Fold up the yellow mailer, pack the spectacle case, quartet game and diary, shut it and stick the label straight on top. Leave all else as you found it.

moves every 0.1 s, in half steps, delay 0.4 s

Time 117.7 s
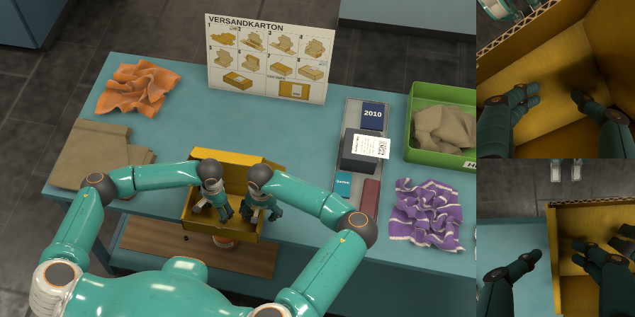C558 R505863426500600500403500523051t500467645i512534646m488535646e561790377 L471871436499600500430500571047t500532645i512468647m488469646e398807421

R563480495521468553500
R564480499523466554500 Li500499501
R563480503525466553500
R556480511529466553500
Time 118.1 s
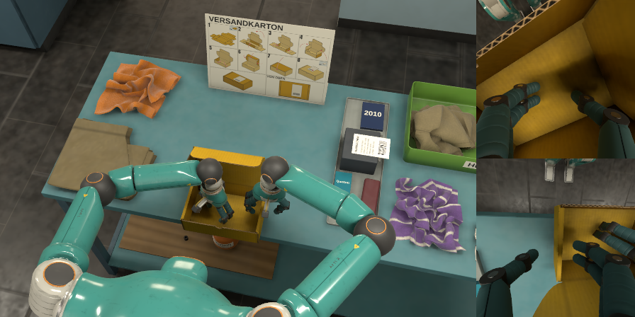C558 R510851425485599506402484512052t500465645i512534646m488534646e571784368 L471871436500600500430500571047t500533645i512468647m488468647e398807421

R549480523531468552500
R532482548536470547500 Lm500487502
R519484568541474543500 Li500500501
R507486570541476541500 Li500500502
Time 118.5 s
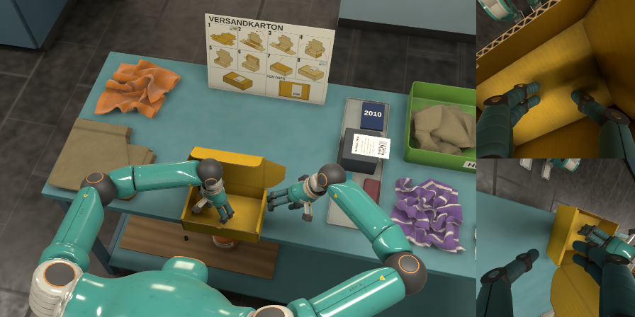C558 R522845424445583513416448483051t500465646i512534646m488534646e582788348 L471871436500600500430500571047t500533645i512469646m488468646e398807421

R498488566536480537500
R467492549522488523500 Lm500487503
R436498526
R442498489502508500500
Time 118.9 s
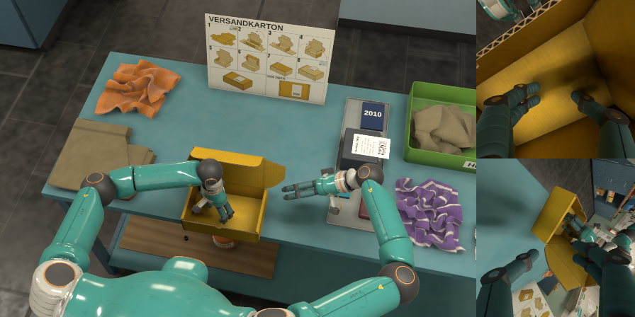C558 R529840434417553516447431450051t500465646i512534646m488534646e579801350 L471871435500600500430500571047t500533645i512469646m488469646e398807421

R459496459500516498500 L497526497
R462490445498514500500 Li500500501
R453490450
R439494468500506502500 Lm500487502
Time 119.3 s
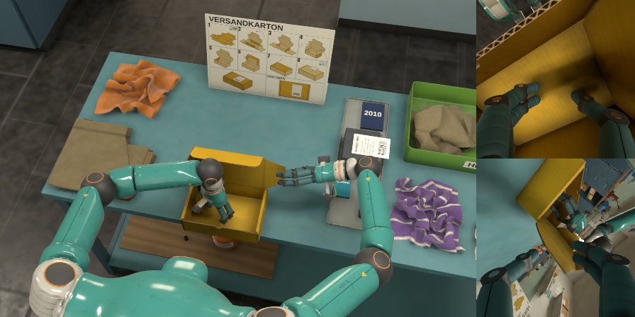C558 R522837444407534514466433434051t500465646i512534646m488534646e569808362 L471871435500600500430500571046t500533645i512469647m488469647e398807421

R429498488500512500500
R431502511498526500500t500504499 Li500499501
R437506528498540500500t500505499
R451510535498548500500
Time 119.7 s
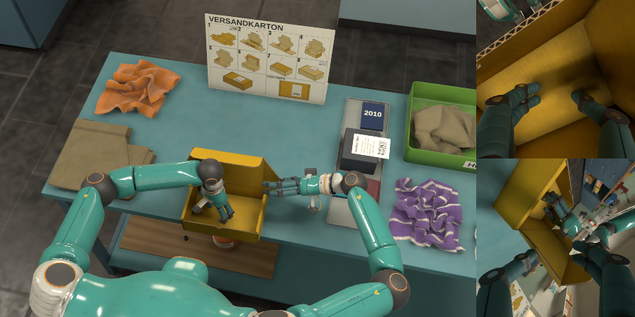C558 R512835434409535522459434437054t500462646i512534646m488534646e578809347 L471871435499600500430500571046t500533645i512470647m488469647e398807421

R469508532500546500500t500502500 Li500498501
R491504498500528502500
R515498459500510502500
R533498442t500499501
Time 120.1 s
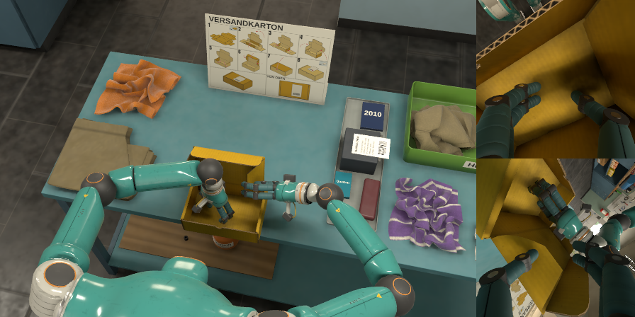C558 R498835435415535540447434447051t500465645i512534646m488534646e579808345 L471871435500600500430500571046t500533645i512469647m488469647e398807421

R542494444t500498501 Lm500488502
R531496466t500498501
Li500499501
Rt500499500
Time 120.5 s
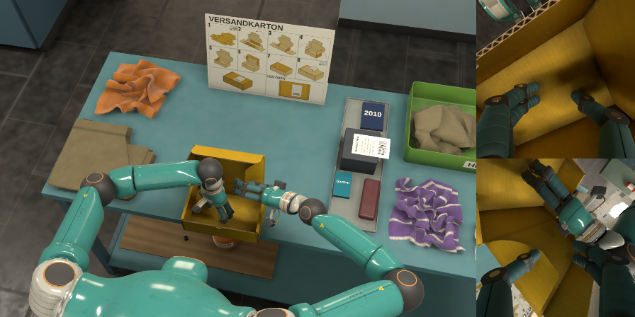C558 R495835435426535558437434459049t500468645i512534646m488534646e583798343 L471871436500600500430500571047t500533645i512469647m488468647e398807421

hold
Lm500488502
hold
R506502490 L497518497t500495500i500505500m500501501
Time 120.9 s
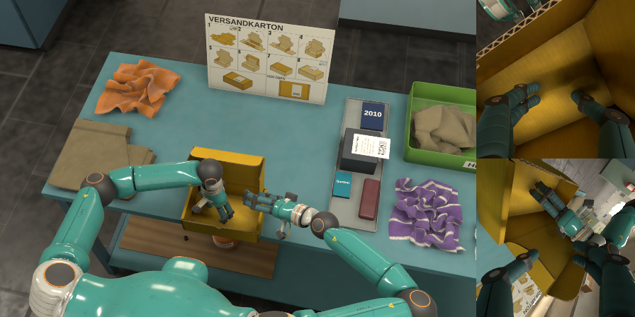C558 R501834426426535558437434459051t500465646i512534646m488534646e586798333 L471871435500600500430500571047t500533645i512469647m488469647e398807421

R516502463 L497504497m500504500
R527502450502494491500 L495482495t500495500i500505500m500505500
R534500461504480476500 L492454494t500495500i500505500m500505500
R536498477504468464500 L490428492i500504500m500505500
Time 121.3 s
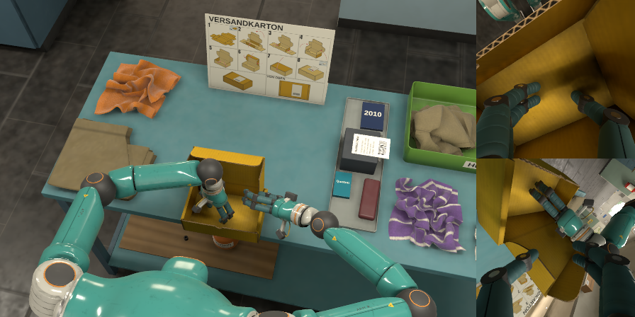C558 R501834426426535558437434459052t500465646i512534646m488534646e586798333 L471871435500600500430500571046t500532645i512469647m488469646e398807421

R536500487504464458500 L486418487t500496499i500503499m500503499
R537502491506462455500 L476424487500490500500t500487496i500510497m500510497
R536502489504462456500 L461450491500472500500t500497500i500502500m500502500
R536502489503462454500 L446480497498456499500t500493498i500506499m500506499
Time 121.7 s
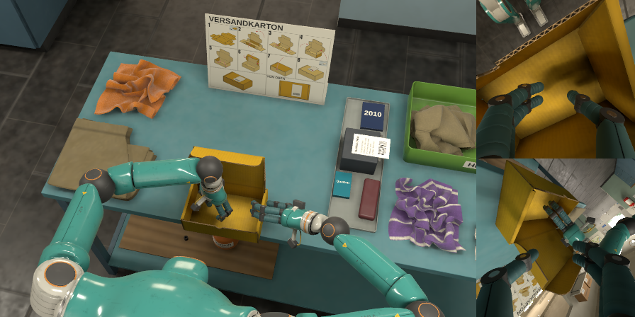C558 R508834417425542551434442452052t500465646i512534646m488534646e588794324 L470864434498600501430498571034t500526645i512475647m488474647e398804422

R536500489505462453500 L438496501497444497500t500507502i500496502m500497502
R536500489505462453500 L437510503498442499500
R534502490504462456500 L447522503500454498500i500496501
R534502490504462456500 L463538501500468498500
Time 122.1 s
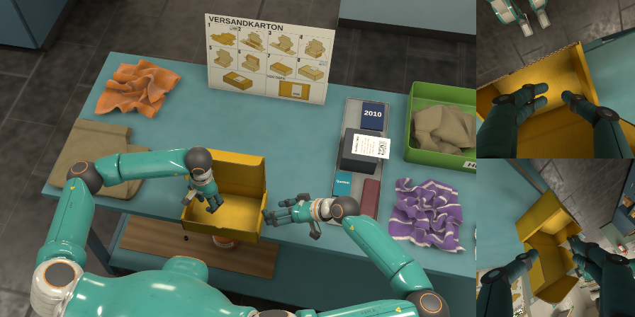C558 R516834415432565533436467431052t500465646i512534646m488534646e588787328 L463850432498600501420498560021t500518644i512480645m488479645e392797424

R534502488506464455500 L480556501498484500500
R532502488506466457500 L492554502
R529502491503468462500 L498534500
R521502493501476471500 L500514500
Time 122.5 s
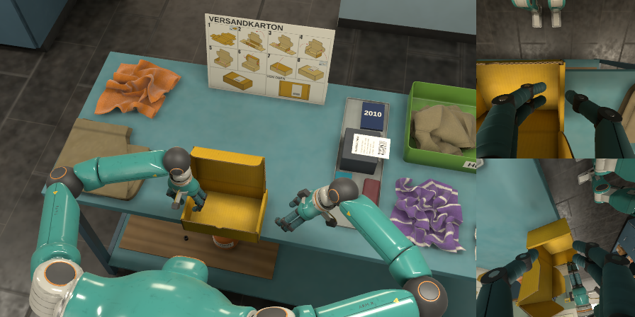C558 R525834412451585518452491413052t500465646i512534646m488534646e588782334 L451852433500600501403500526029t500524645i512478647m488478647e378800422

L500506500
hold
R500504500500500500500
hold
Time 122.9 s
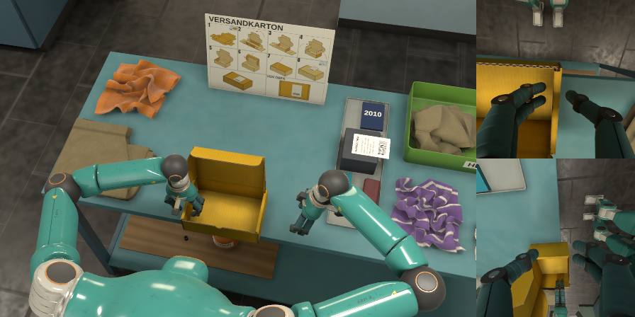C558 R532834410475596512474506404052t500465646i512534646m488534646e586779338 L449861433500600500402500522029t500524645i512477647m488477647e375804420

hold
hold
R498502499 L501500498
R497502497 L501500496
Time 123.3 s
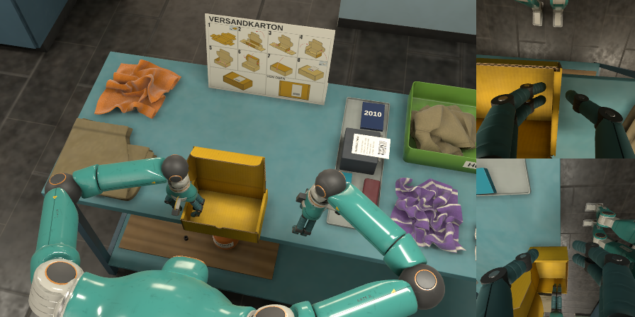C558 R533835409478597512477507403052t500465646i512534646m488534646e586778339 L449861433500600500402500522029t500524645i512477647m488477647e376805420

hold
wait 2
L498502500t500495500i500505500m500506500
hold
L497502503t500495500i500505500m500506500
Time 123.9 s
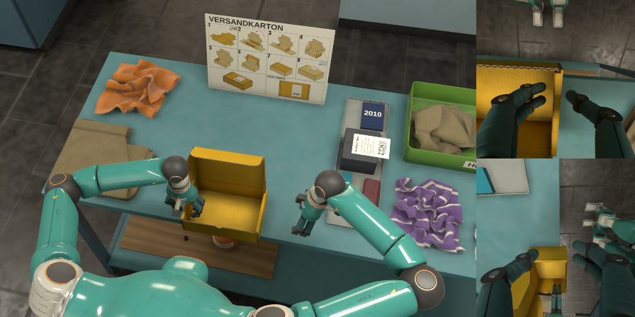C558 R532835409478597512477507403052t500465646i512534646m488534646e586778339 L449861432500600500402500522030t500524645i512477647m488477647e376805420

L497502503t500495500i500505500m500506500
L496502501t500495500i500505500m500506500
L496502501t500495500i500505500m500506500
L496502501502500500500t500495500i500505500m500501499
Lt500495500i500505500
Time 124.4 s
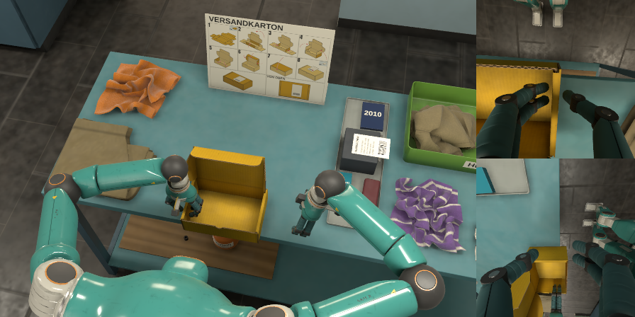C558 R532835409478597512477507403052t500465646i512534646m488534646e586778339 L448862433500600500402500522019t500519645i512482647m488483647e375805420

L498502500t500495500i500505500
Lt500498499i500503499m500504499
L500502500t500493496i500507496m500508497
Lt500488493i500512494m500512496
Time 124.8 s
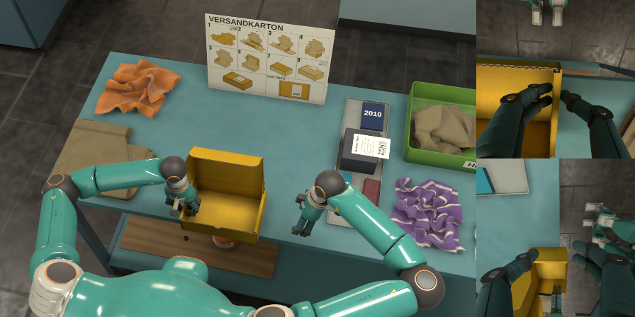C558 R532835409478597512477507403052t500465646i512534646m488534646e586778339 L448862433500600501402500522008t500513645i512488647m488487647e374805419

Lt500486493m500511496
B506497500
B517492500
B529487500
B539482500
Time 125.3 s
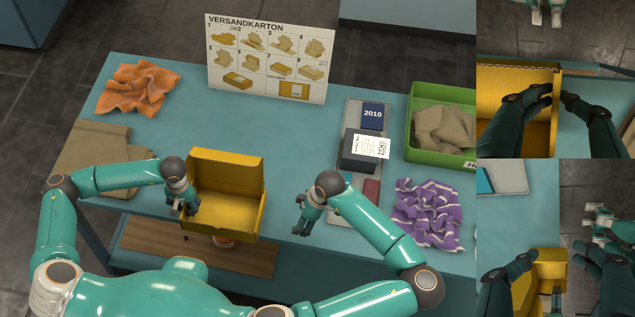C558 R532835409478597512477507403052t500465646i512534646m488534646e586778339 L448862433500600501402500522005t500511645i512489646m488489646e374805419

B548478500
B553476501
B556474501
B556474500
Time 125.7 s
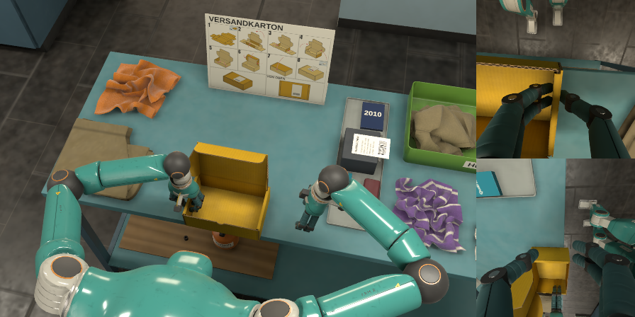C558 R537834414478597513477507403052t500465646i512534646m488534646e591778345 L452862438500600501402500522004t500511645i512490646m488489646e379805425

B554475500
B548478500
B540481500
B531485500
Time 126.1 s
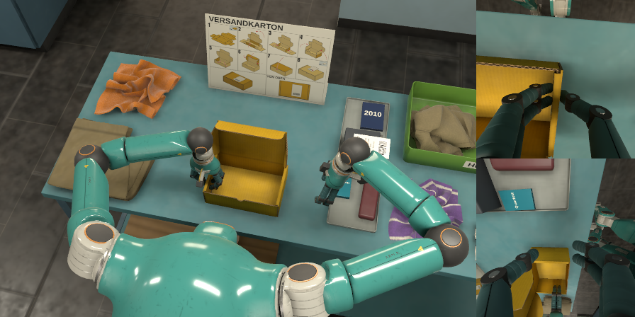C558 R552835434478597512477507403052t500465646i512534646m488534646e606778364 L467862458500600501402500522004t500511645i512490646m488489646e394805444

B520491500
B509496500
hold
hold
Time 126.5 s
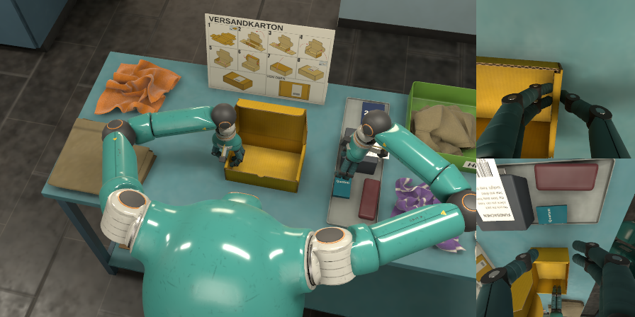C558 R568835453477597512477507403052t500465646i512534646m488534646e621778383 L483862477500600501402500522004t500511645i512490646m488489646e409805463

hold
hold
hold
hold
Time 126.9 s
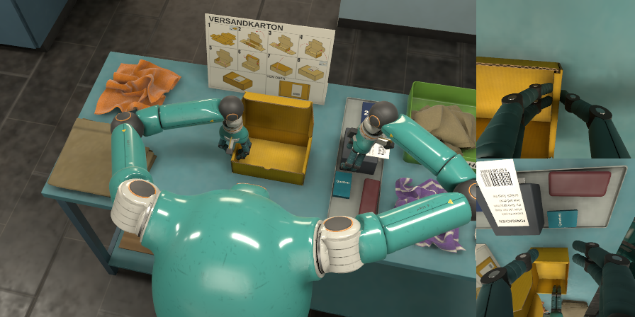C558 R571835458478597512477507403052t500465646i512534646m488534646e625778388 L486862482500600501402500522004t500511645i512490646m488489646e413805468

hold
E494503
E476512
E457521
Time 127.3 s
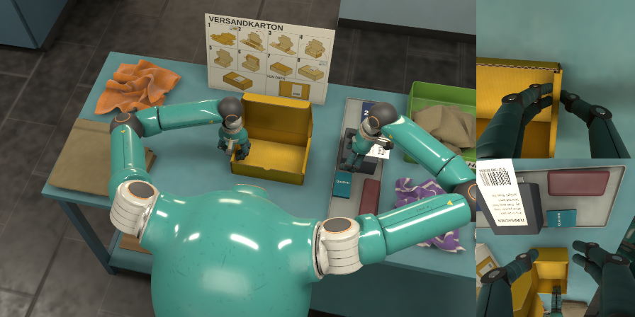C558 R571835458478597512477507403052t500465646i512534646m488534646e625778388 L486862482500600501402500522004t500511645i512490646m488489646e413805468

E450525
E463518
hold
hold
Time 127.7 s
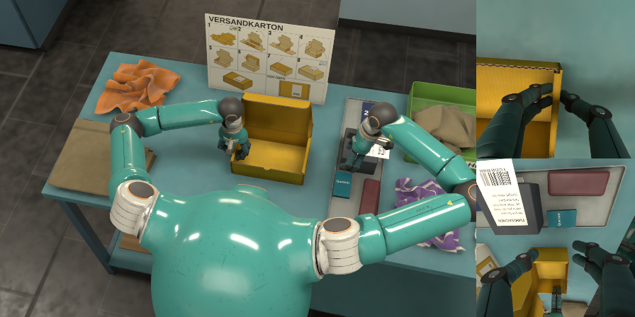C558 R571835458478597512477507403052t500465646i512534646m488534646e625778388 L486862482500600501402500522004t500511645i512490646m488489646e413805468

hold
hold
hold
hold
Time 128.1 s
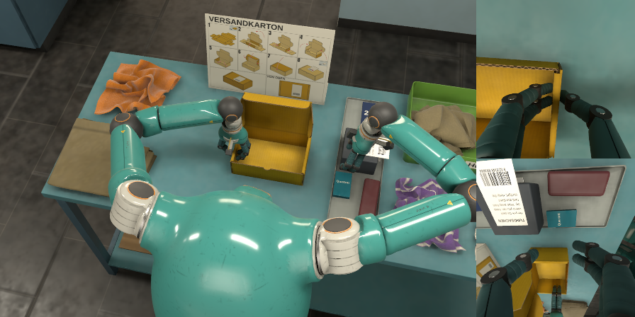C558 R571835458478597512477507403052t500465646i512534646m488534646e625778388 L486862482500600501402500522004t500511645i512490646m488489646e413805468

R500498500 L500498500
R500496500 L500496500
Re505502502 Le498508510
R500498500e508508503 L500498500e497518517
Re510514506 Le498526523
Re509512505 Le499524525
Re510520506 Le500530527
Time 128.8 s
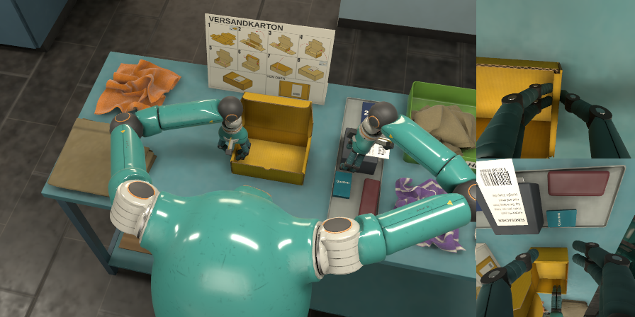C558 R571834458478597512477507403052t500465646i512534646m488534646e625778388 L486862482500600501402500522004t500511645i512490646m488489646e413805468

Re507522505 Le502530528
Re507524505 Le503532525
R500498500e505526506 Le504532522
Re503526507 L500498500e506530522
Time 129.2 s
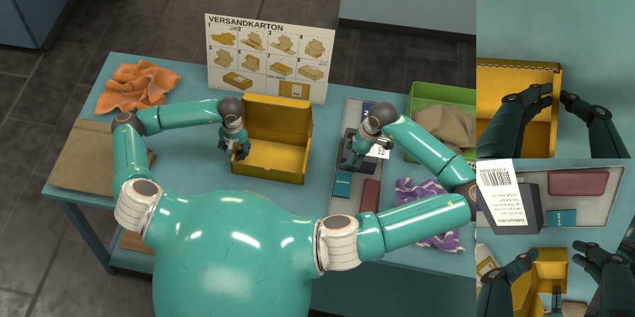C558 R571835458478597512477507403052t500465646i512534646m488534646e627781389 L486862481500600500402500522004t500511645i512490646m488489646e412810472

R500500500e503526505 L500500500e505526520
Re501524506 Le507530514
R500500500e501518506 L501500502e512542506
R500502500e500514504 Le515546499
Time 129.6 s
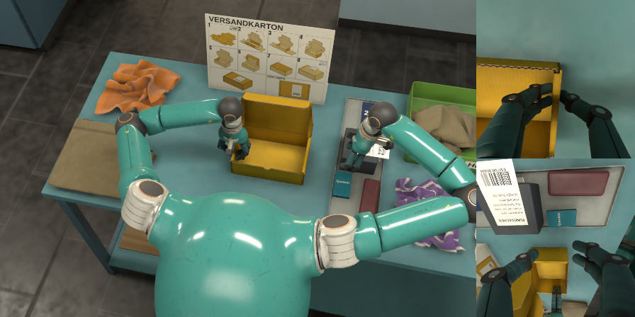C558 R571835458478597512477507403052t500465646i512534646m488534646e628786390 L486862482500600501402500522004t500511645i512490646m488489646e413817478

Re501510502 L500504500
hold
hold
L500500500
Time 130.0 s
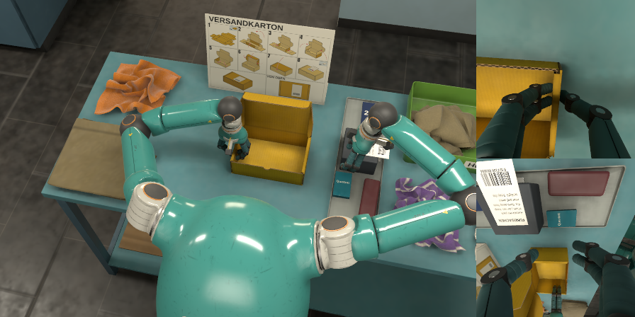C558 R571834458478597512477507403052t500465646i512534646m488534646e628791392 L486862482500600501402500522004t500511645i512490646m488489646e414825481

hold
hold
E500495
E500475
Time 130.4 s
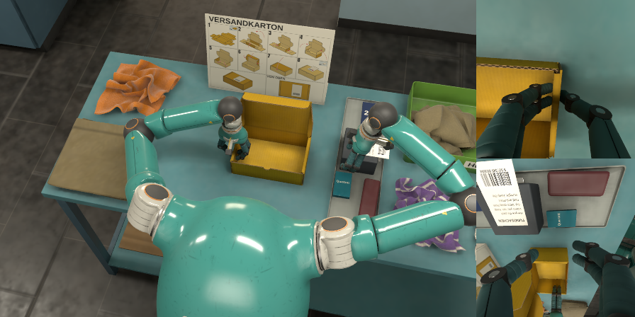C558 R571835458478597512477507403052t500465646i512534646m488534646e629792392 L486862482500600501402500522004t500511645i512490646m488489646e416828481

Lt500487494i500509496m500511495 E500450
E500433
E500437
E500459
hold
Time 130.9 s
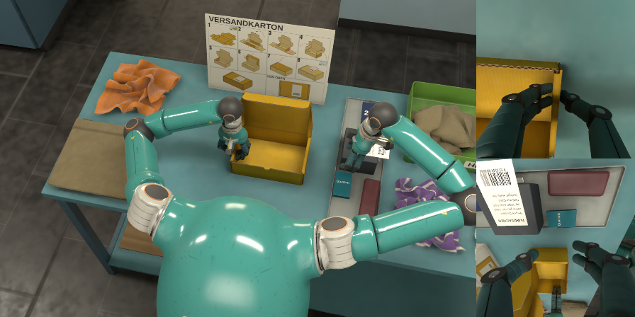C558 R571835458478597512477507403052t500465646i512534646m488534646e629793392 L486862482500600501402500522004t500511645i512490646m488489646e416828481

hold
hold
hold
hold
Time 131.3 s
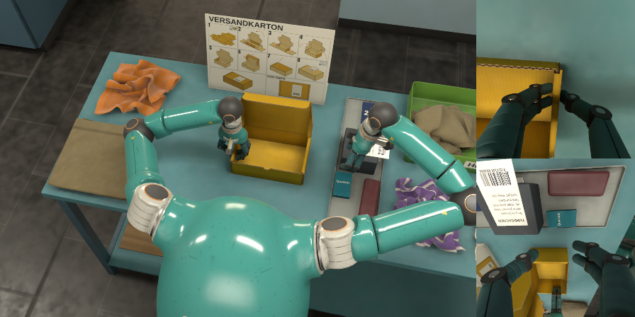C558 R571835458478597512477507403052t500465646i512534646m488534646e629793392 L486862482500600501402500522004t500511645i512490646m488490646e416828481

hold
R513506532502476495500t500494499i500506500m500506500 Lt500492497i500506498m500507498
R529512566506452488500t500486499i500515500m500514500 L498498501500502500500t500498499i500502499m500502499e496488502
R539518586507440483500t500484500i500517500m500517500 Lt500501500i500499500m500499500e493480503
R544520592508432480500m500512500 L499496503t500502500i500498500m500498500
R545520598508428480500 L498480501499502498500t500503500i500497500m500497500e489468505
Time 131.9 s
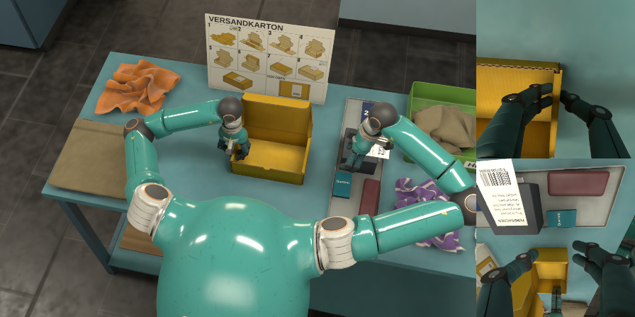C558 R571835458478597512477507403052t500465646i512534646m488534646e629793392 L486862482500600501402500522004t500511645i512490646m488490646e416828481

R546518600510428480500 L496460500497502495500t500505500i500494500m500495500e481446507
R546518600510428480500 L492444497497506490500t500509500i500491500m500491500e470432503
R547520597510428480500 L488438494502514486500t500508500i500492500m500492500e461426497
R547520597510428480500 L483452497510530484500e447440488
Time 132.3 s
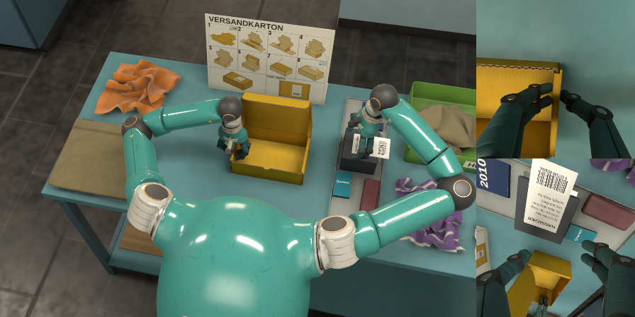C558 R579838474484598508521511403083t500449646i512549647m488549646e625801408 L486862482500600501403500523008t500513645i512488646m488488646e415826481

R546520596510428480500 L475476499516546483500i500497500m500497500e438472477
R545518594511432481500 L471484500520556482500t500501500
R540514583510440484500 L472486502520556482500
R526508550507462488500 L472486502522556481500e433504457
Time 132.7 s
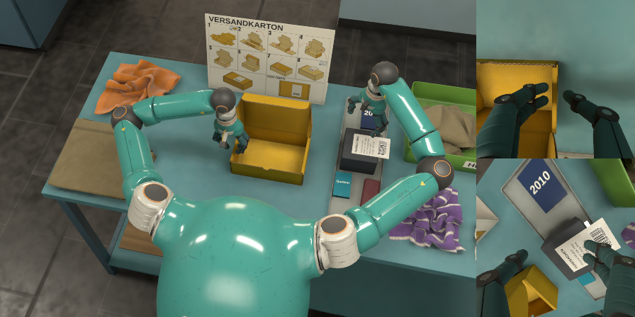C558 R589842496493600507570510430086t500448646i512551646m488551646e616804424 L485850482507600501404507528024t500521645i512480646m488480646e408811482

R511502519 L472486502522556481500e430506452
L472486502521556483500e430494447
R500500500502500499500 L472486502521556483500e432486442
L473486504522558481500
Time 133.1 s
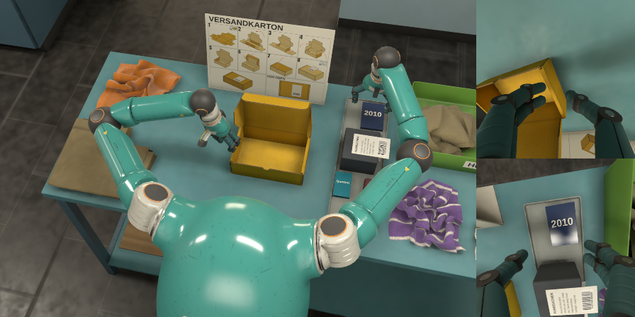C558 R599847516501599512596502473086t500448646i512551646m488551646e606804436 L479845482523597509424512564029t500524645i512477646m488477646e394807475

L473488504522556481500
L473486504522556481500
L473486504523558482500
L473486504523556482500
